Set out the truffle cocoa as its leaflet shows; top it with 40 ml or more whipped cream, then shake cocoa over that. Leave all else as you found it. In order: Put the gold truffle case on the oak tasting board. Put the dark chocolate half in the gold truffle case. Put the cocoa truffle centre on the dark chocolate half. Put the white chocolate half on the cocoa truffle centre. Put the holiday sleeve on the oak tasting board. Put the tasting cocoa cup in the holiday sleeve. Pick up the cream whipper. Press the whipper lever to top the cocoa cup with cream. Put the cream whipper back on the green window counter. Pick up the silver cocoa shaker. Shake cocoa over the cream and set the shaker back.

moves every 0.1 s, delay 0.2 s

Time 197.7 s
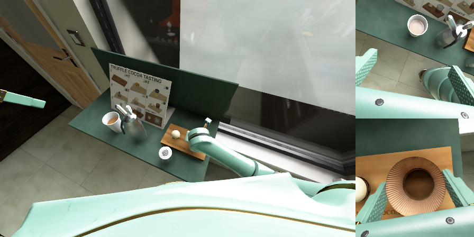C556 R525648317512589544596500473081e581611258 L392562307511589544597500476110e362546223 E494555

hold
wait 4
L501500500
L504500500501502499500
L508500501501505497500
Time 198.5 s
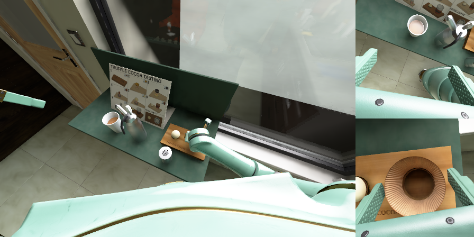C556 R525648316512589544596500473096e581611258 L392562307511589544597500476110e362546223 E494555

L512500502502507495500
L516500503503509494500
L520499503504512493500
L524498504506513491500e501507500
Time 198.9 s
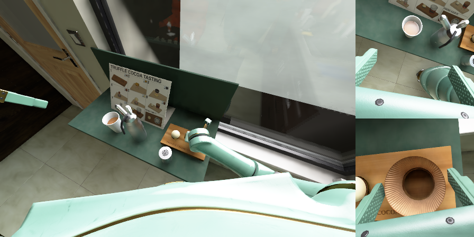C556 R525648316512589544596500473096e581611258 L395562307517588544595497470110e362547223 E494555

L528495504507514488500e501508499
L532492504509516486500e502510501
L535487505511517484500e502513502
L536483505513516481500e503514503
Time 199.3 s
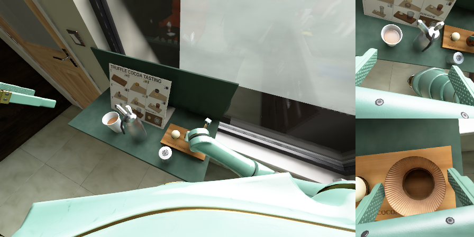C556 R525648316512589544596500473096e581611258 L407561309539580546586487450110e362550223 E494555

L536477505514515479500e502514501
L534471504516513477500e503515501
L532465505517511474500e504517502
L527459507518508472500e504519502
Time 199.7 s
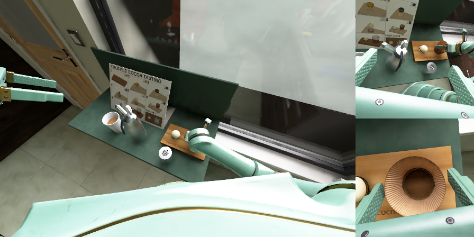C556 R525648316512589544596500473096e581611258 L422553311568556547567478429110e363555224 E494555

L520455509518504470500e505519504
L511452511517500468500e506520504
L500452514515496468500e506519504
L490456518512492468500e507520506
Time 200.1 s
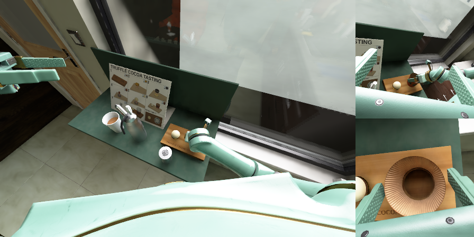C556 R525648316512589544596500473096e581611258 L431539314586519548551475418110e364560225 E494555

L481461523509488467500e508521507
L473470529504485468500e508520507
L467482533499483470500e509519508
L465496536493481472500e510520509
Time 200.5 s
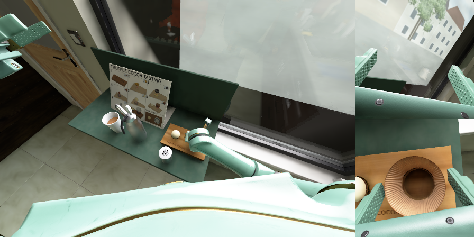C556 R525648316512589544596500473096e581611258 L428520321578471555547468418110e367567228 E494555

L466512539487481475500e510519509
L471527540481483479500
L479541539477486483500e511517511
L489553535473490488500e511517511
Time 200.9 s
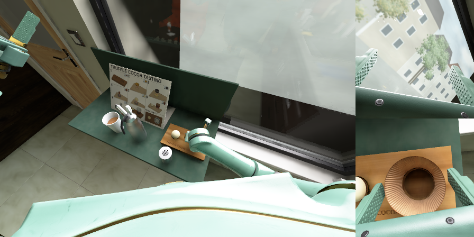C556 R525648316512589544596500473096e581611258 L414518336546452575548443434110e370574231 E494555

L500566531469493493500e511516511
L511576524467497499500e511514511
L517581515466500505500e511513511
L518582506467503512500e510511510
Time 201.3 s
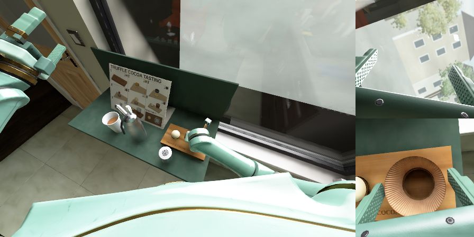C556 R525648316512589544596500473096e581611258 L409543353525483595543413474110e376582237 E494555

L515579497469506519500e509509509
L509574490472508523500e508508507
L502569485475510525500e507507506
L497563482477511526500e506506505
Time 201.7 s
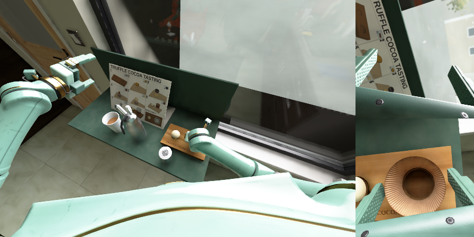C556 R525648316512589544596500473096e581611258 L416578354527532591559420510110e380587241 E494555

L492557479479513526500e506505505
L489550478481513524500e505505504
L487544477482513522500e505504504
L486537477483513520500e505504504
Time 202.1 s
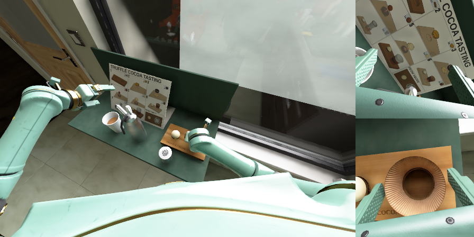C556 R525648316512589544596500473096e581611258 L414601348523564573583448519110e382589242 E494555

L487532478485514518500e505503503
L490536477485514517500e505506502
L490528481487512515500e505504503
L490518485490511512500e503502503
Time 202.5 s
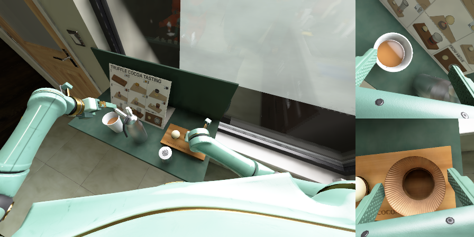C556 R525648316512589544596500473096e581611258 L409616339515584552597477510110e384591243 E494555

L491512487492509510500e503501502
L494510488493507507500e502502502
L496506492495505505500e502501502
L497504496497503503500
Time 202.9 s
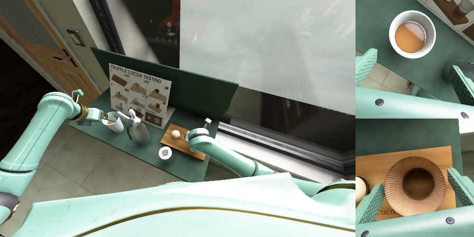C556 R525648316512589544596500473096e581611258 L405626332506593536600496495110e385592243 E494555

hold
hold
hold
hold
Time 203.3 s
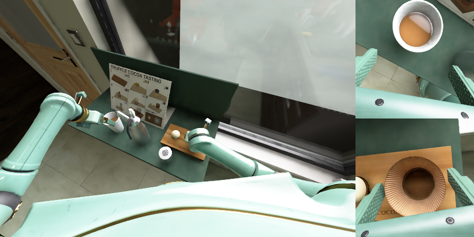C556 R525648316512589544596500473096e581611258 L404628329503595531600500490110e386592244 E494555

R499487494 L501499510
R500474490 L503499520
R509467496 L503499524499500500500
R521467507 L503500520
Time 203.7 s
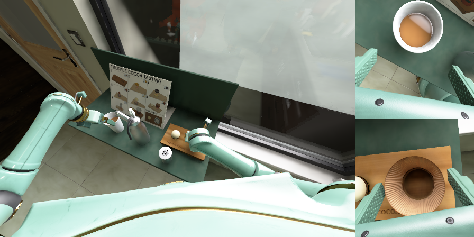C556 R525646316512589544596500474096e581611257 L404628331503595531600500491110e386592245 E494555

R531471517 L502499512
R537476524 L501499504
R539479527
R539480527
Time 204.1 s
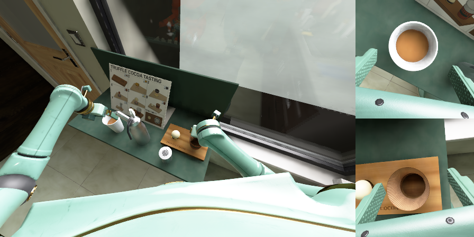C556 R532633317512589544597500474096e581612256 L405628339503595530600500491110e390592253 E494555

R538480527
R538480527e519488513
R538479527
R537480525
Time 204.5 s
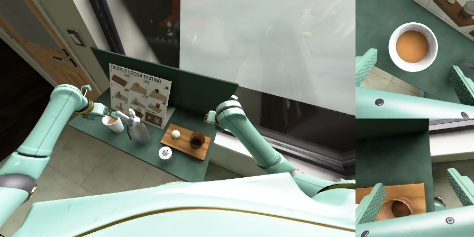C556 R549625329512589544596500474096e591606262 L405628339503595530600500491110e390592253 E494555

R531483521
R523487516
R513493509
R505497503
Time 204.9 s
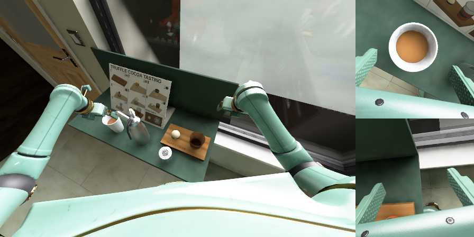C556 R564616341512589543596500474096e600599268 L405627339503595530600500491110e390592253 E494555

hold
hold
hold
hold
R499500499
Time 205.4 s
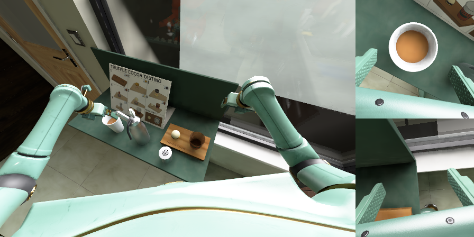C556 R567615342512589544596500473096e600598268 L405627339503595530600500491110e390592253 E494555

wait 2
R500500500
hold
L500502501
L499512504501500500500
L499523507
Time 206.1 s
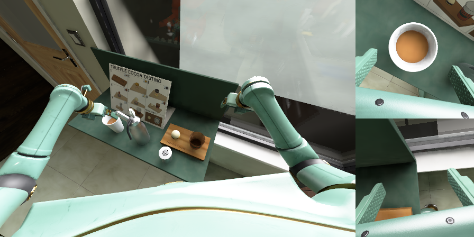C556 R567615342512589544596500473096e600599268 L405627339503595530600500491110e390592253 E494555

L500530509e514511502
L500531510
L501526508
L501518505501500501500
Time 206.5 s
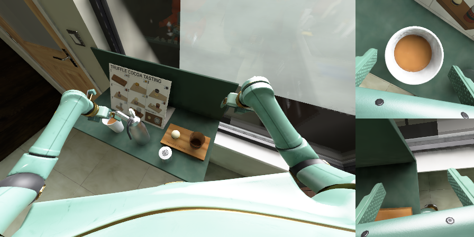C556 R567615342512589544596500473096e600599268 L404637342503595531600499491110e393595254 E494555

L500509502
hold
L500500500
L500500500
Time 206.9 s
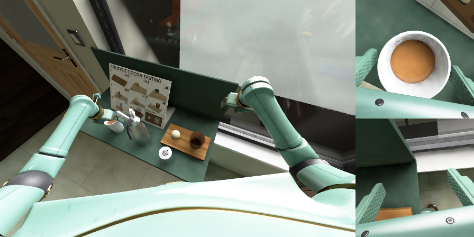C556 R567615342512589544596500473096e600599268 L404644344503595531600500491110e396597255 E494555

L500500500500500500469
hold
hold
hold
hold
